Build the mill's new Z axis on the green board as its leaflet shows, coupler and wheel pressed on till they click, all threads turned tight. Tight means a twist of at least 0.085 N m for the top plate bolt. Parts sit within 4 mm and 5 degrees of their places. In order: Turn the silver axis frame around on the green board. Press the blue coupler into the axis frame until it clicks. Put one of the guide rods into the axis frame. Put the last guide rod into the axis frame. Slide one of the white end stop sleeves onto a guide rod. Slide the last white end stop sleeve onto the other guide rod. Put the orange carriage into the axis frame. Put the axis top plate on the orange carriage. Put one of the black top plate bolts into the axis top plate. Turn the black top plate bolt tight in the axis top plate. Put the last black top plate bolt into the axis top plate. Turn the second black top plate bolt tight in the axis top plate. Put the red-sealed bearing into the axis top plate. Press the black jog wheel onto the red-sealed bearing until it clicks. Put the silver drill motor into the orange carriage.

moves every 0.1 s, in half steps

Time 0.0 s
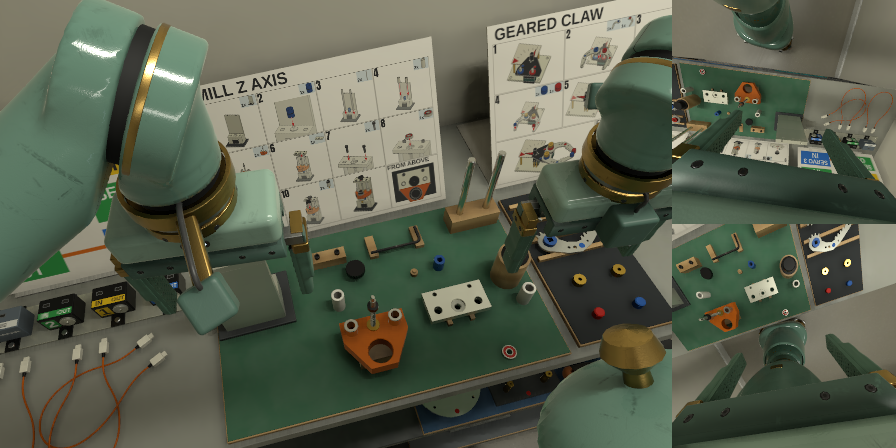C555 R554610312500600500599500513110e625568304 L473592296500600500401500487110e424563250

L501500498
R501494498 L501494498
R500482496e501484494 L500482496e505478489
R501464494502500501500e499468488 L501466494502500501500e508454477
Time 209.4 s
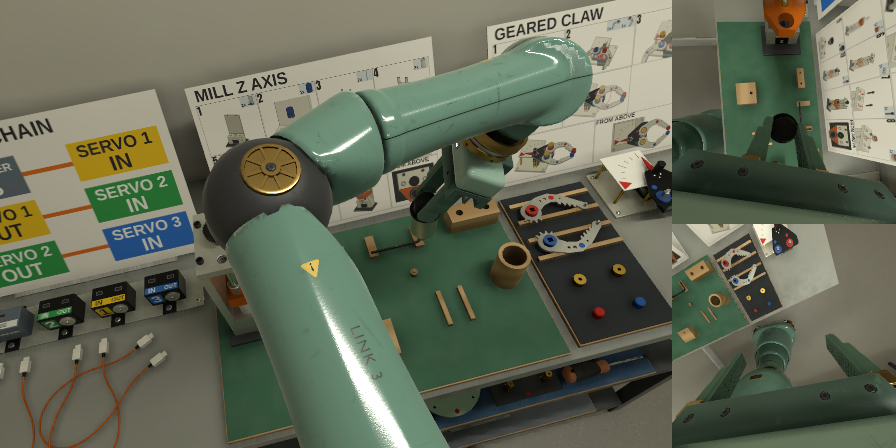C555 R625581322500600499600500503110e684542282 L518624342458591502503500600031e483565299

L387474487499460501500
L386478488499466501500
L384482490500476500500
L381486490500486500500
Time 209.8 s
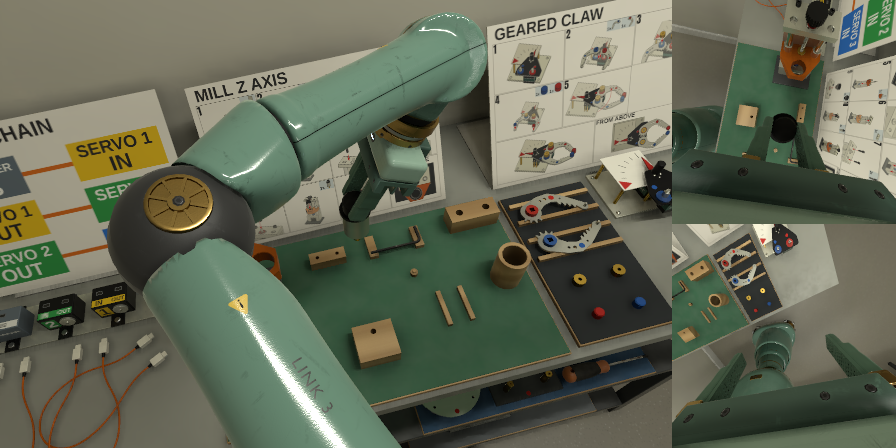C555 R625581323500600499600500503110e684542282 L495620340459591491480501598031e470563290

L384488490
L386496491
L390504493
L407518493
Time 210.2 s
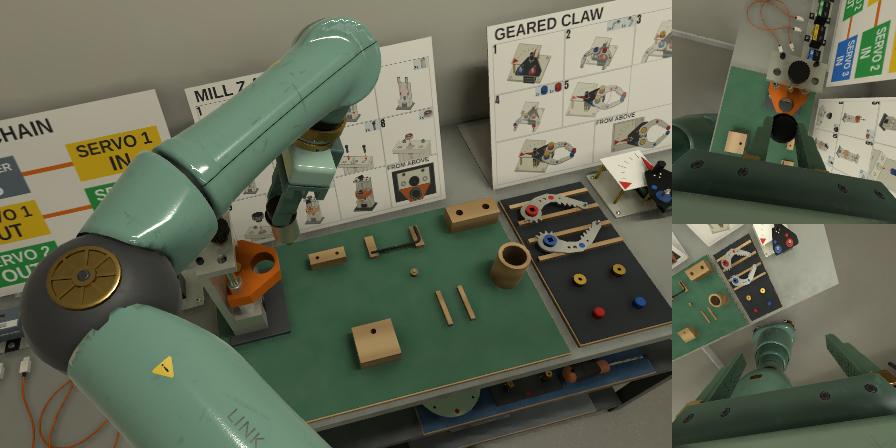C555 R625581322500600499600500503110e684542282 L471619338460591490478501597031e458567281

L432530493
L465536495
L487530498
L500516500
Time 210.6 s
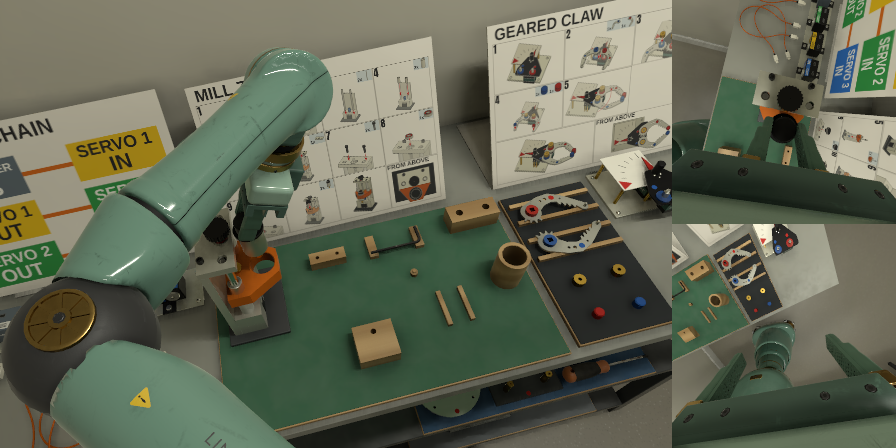C555 R625581323500600499600500503110e684542282 L461626338459591490478501597031e455572277

hold
hold
hold
L501506499
L501512499501500501500
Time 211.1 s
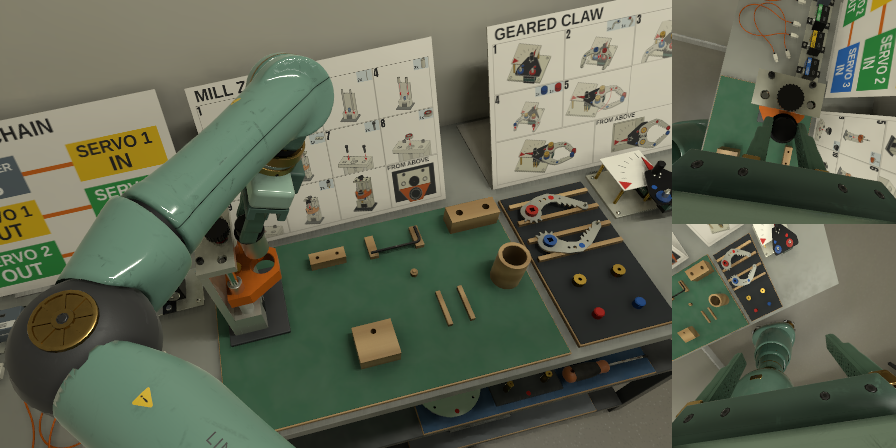C555 R625581322500600499600500503110e684542282 L461627338459591490478501597031e454573277

L500516497
L500516497
L501518499
L501518499
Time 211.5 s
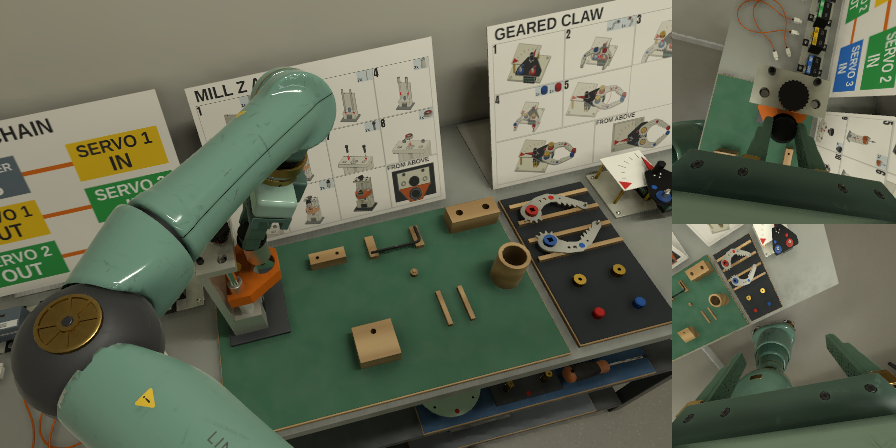C555 R625581322500600499600500503110e684542282 L461631337459591491478500597031e454575277

L501528499
L501538499
L500546497
L501546499
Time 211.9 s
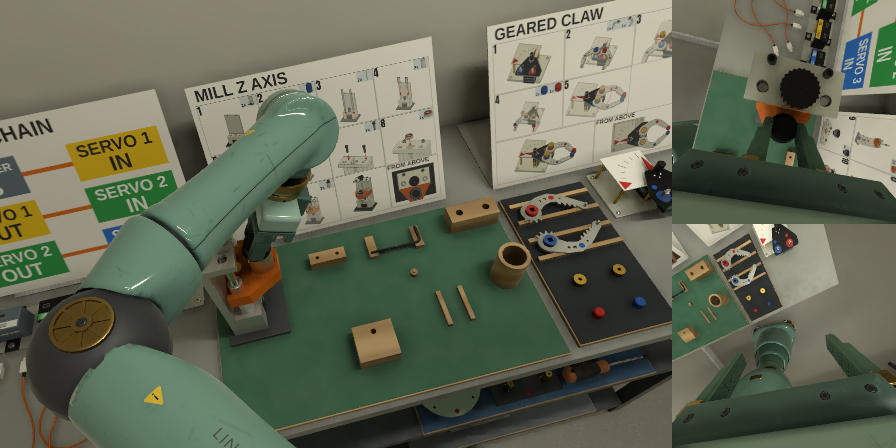C555 R625581322500600499600500503110e684542282 L461639337459590490478500597031e454578278

L501538499
L501528499
L500520497
L501516499
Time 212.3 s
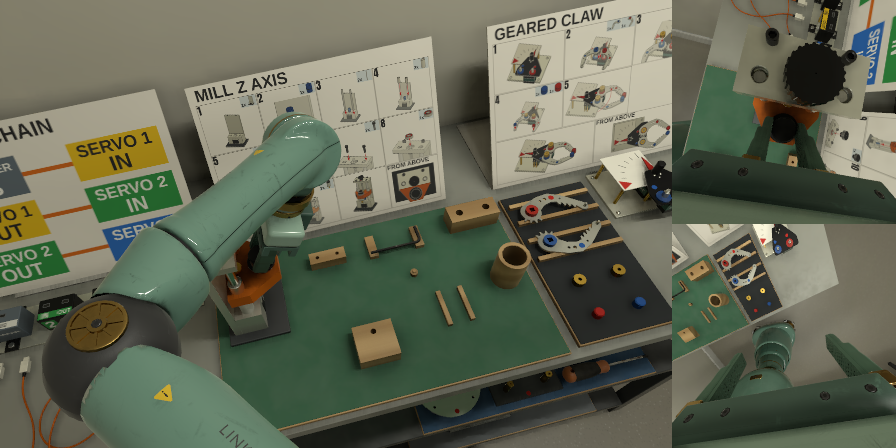C555 R625581323500600499600500503110e684542282 L462646337459591490478500597031e454582278

hold
hold
L499500499
hold
hold
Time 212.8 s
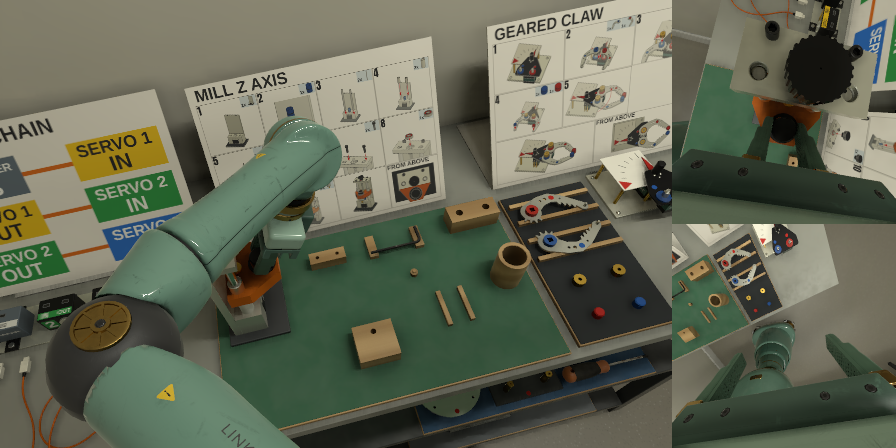C555 R626581322500600499600500503110e684542282 L462647337458590491478500598031e455582279

L499502499500500500513
hold
hold
L500498500
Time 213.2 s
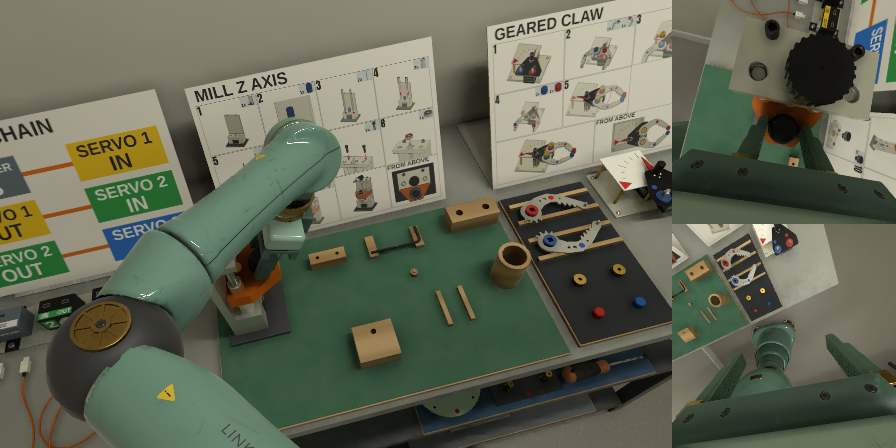C555 R625581322500600499600500503110e684542282 L461648337458590490478500598044e455582279

L503496500
L506490500
L508482500
L514468503
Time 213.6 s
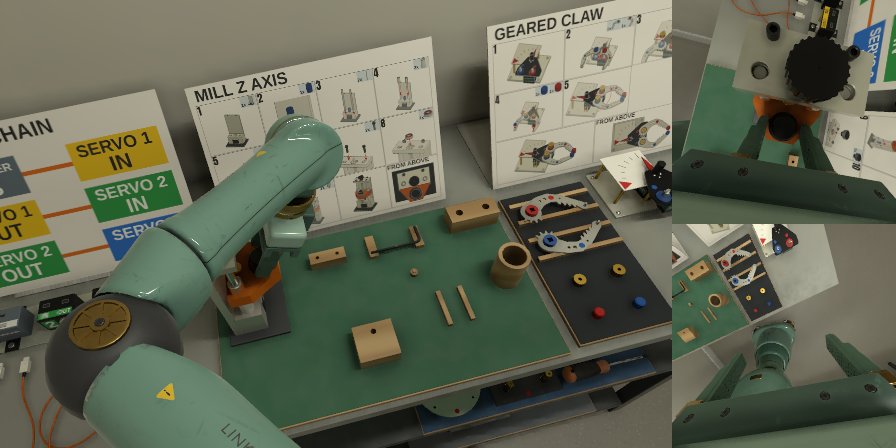C555 R625581322500600499600500503110e684542282 L462646337459591491478500597044e455581279

L520452503
L525438503
L527430505
L528422506
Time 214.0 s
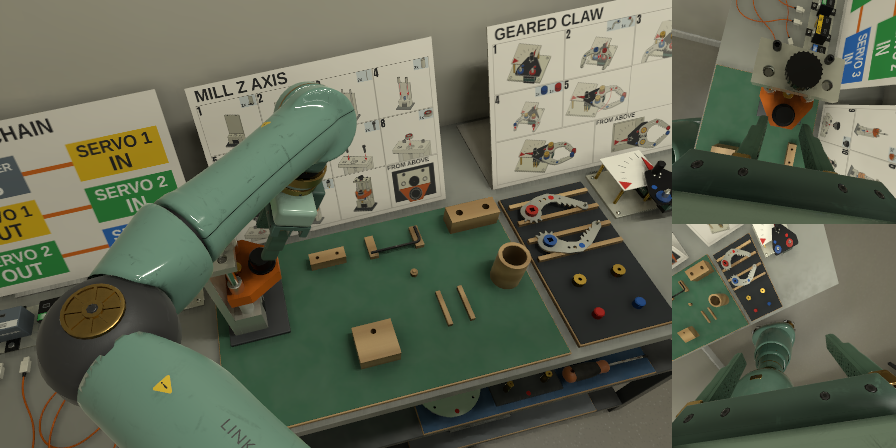C555 R625581322500600499600500503110e684542282 L466636338458591491478500598044e456576280

L527414505
L524422505
L518436505
L513458502
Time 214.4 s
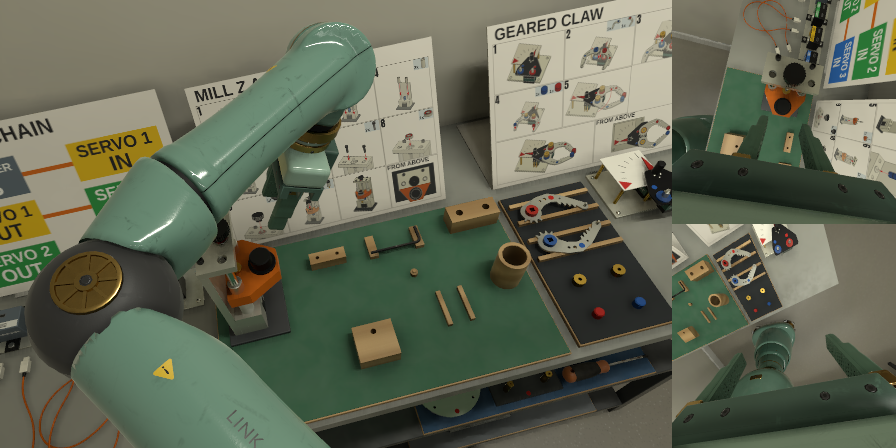C555 R625581322500600499600500503110e684542282 L472619340459591491478500597044e459567282

L507474502
L503488500
hold
hold
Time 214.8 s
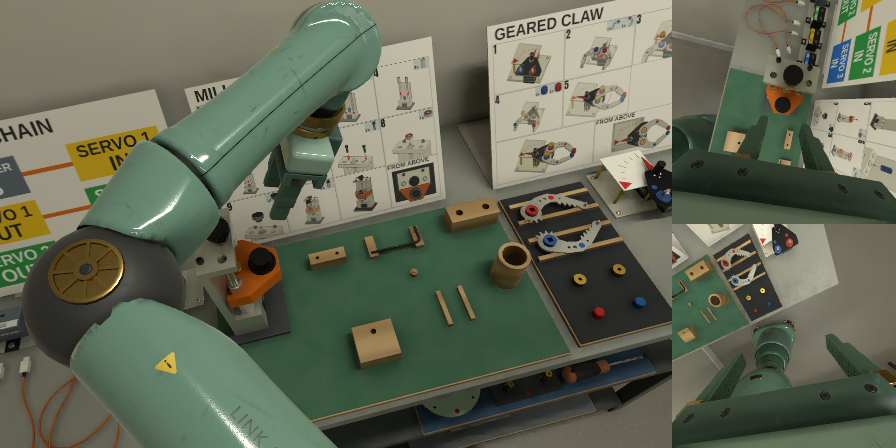C555 R625581322500600499600500503110e684542282 L473615340459590490478500597044e460565282

hold
hold
hold
hold
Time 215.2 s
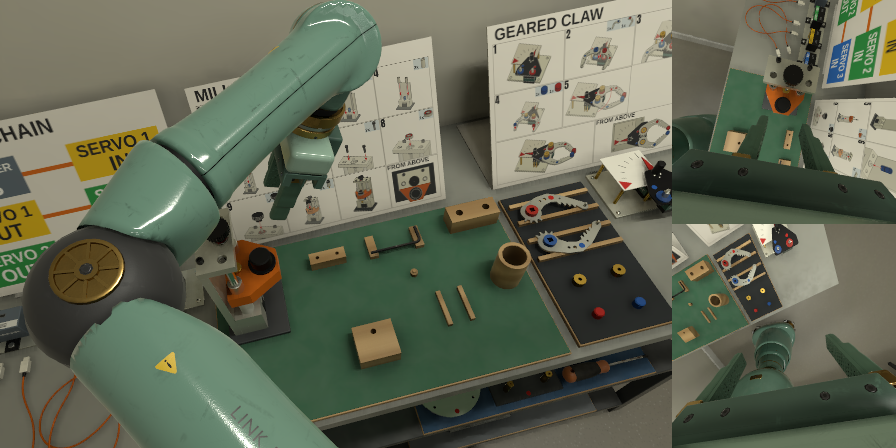C555 R625581322500600499600500503110e684542282 L473615340458590490478500597044e460565282

hold
hold
hold
hold
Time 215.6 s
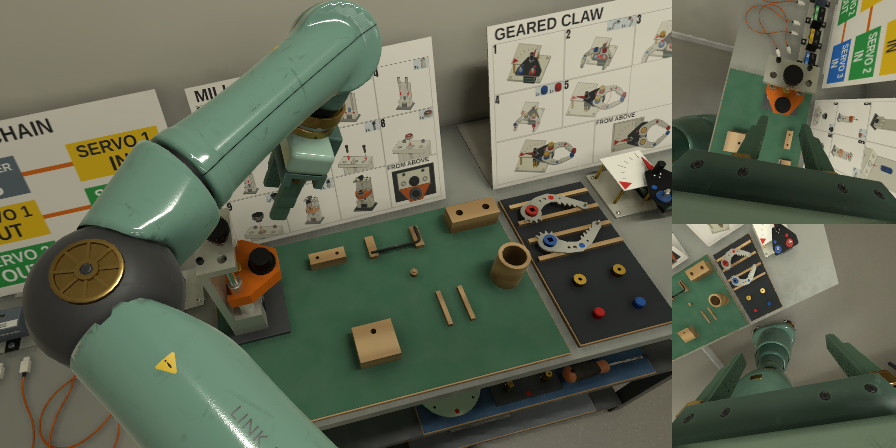C555 R625581322500600499600500503110e684542282 L473615340458590490478500597044e460565282

done
